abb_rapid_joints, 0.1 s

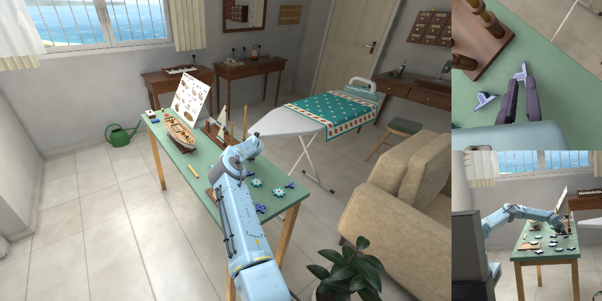R joints 13 80 -57 54 -82 -38 -31, 737 -453 45, 54 -41 -74, -60 -80 1, 14. Torso joints 518. Base. Camera 15 139 723, 70 -42 -58, -51 -86 0
MoveAbsJ [13.2,80.2,-56.7,54.0,-81.6,-38.1,-30.9], vmax, fine, tool0;
g_MoveTo 13.8;
Set_torso [518.2];
Set_base [0.0,0.0,0.0];

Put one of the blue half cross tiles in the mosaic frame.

MoveAbsJ [13.2,80.6,-56.3,54.2,-81.0,-37.6,-31.8], vmax, fine, tool0;
Set_base [0.2,0.0,0.0];
